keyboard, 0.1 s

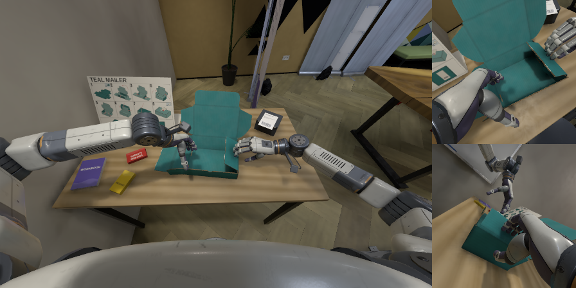R 115 534 347, -62 78 6, -78 -62 8, 53, tips 15 13 124, 21 80 126, 4 83 126, -12 81 121, -27 83 109. L -103 487 316, 29 91 -30, -14 -27 -95, 96, tips 15 11 123, 21 -105 124, 4 -106 125, -12 -106 122, -28 -104 103. Base. Head 0 52. Camera 1400, 0 79 62, 100 0 0

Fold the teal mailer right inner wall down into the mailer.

R> x3 middle 0 -2 0 L> a19 f1 w7 i2 l3
